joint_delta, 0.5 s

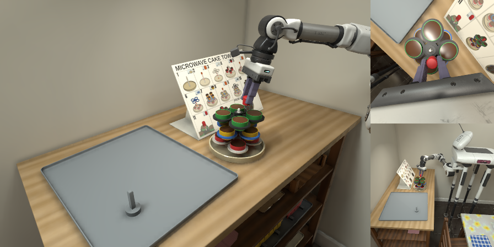R joints 75 100 -71 127 -70 83 -6, 623 -13 187, 13 22 -97, 87 -50 1, 25. Torso joints 634. Base. Camera 179 615 482, 69 -56 -46, -65 -76 -4

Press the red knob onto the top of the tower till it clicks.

R461506480492484483526492 B500500500
